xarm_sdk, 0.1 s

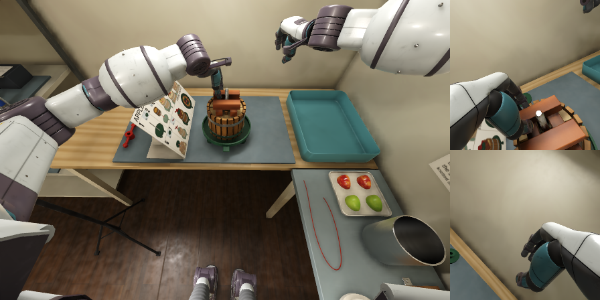R 828 -144 401, 46 0 -89, 84 33 44, 38, tips 22 29 153, 30 87 155, 5 87 155. L 748 99 261, 3 -20 -98, -100 -9 -1, 25, tips 22 -35 153, 30 -80 154, 5 -80 154. Base. Head 6 56. Camera 128 8 733, 56 6 -83, 11 -99 0
right.set_servo_cartesian([828.5, -143.7, 401.2, 153.7, 8.9, 106.9])
right.set_gripper_position(270)
right.move_thumb(21.5, 28.8, 153.3)
right.move_index(30.2, 86.8, 154.8)
right.move_middle(5.4, 87.2, 154.7)
left.set_servo_cartesian([748.0, 99.4, 261.2, -179.6, -11.7, -84.8])
left.set_gripper_position(176)
left.move_thumb(21.7, -34.9, 152.9)
left.move_index(29.7, -79.7, 154.4)
left.move_middle(5.1, -80.3, 153.9)
base.move(0.0, 0.0, 0.0)
head.move(6.0, 56.0)

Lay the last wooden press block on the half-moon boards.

right.set_servo_cartesian([828.8, -143.8, 401.3, 153.7, 8.9, 106.9])
right.set_gripper_position(272)
right.move_thumb(21.3, 28.2, 153.0)
right.move_index(30.2, 86.2, 154.7)
right.move_middle(5.5, 86.6, 154.7)
left.set_servo_cartesian([747.8, 99.4, 259.3, -179.8, -11.7, -84.7])
left.set_gripper_position(184)
left.move_thumb(21.7, -33.9, 152.9)
left.move_index(29.7, -80.7, 154.4)
left.move_middle(5.1, -81.3, 153.9)
base.move(0.2, 0.1, 0.0)
